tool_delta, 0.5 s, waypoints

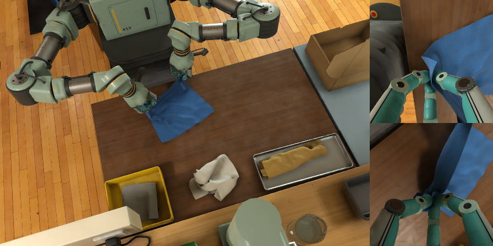R -218 1040 563, 28 95 14, 62 -7 -78, 2, tips 0 -6 145, 7 7 146, -6 8 146. L -88 1053 693, -7 100 -7, 72 0 -69, 0, tips 0 9 148, 6 -6 149, -5 -4 148. Base. Camera 1953, -7 91 42, 100 7 0

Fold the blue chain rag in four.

R496494506501500507498t500511494i495494497m503493497 L499495507501501500536t500473482i469521472m531519474 B500500500
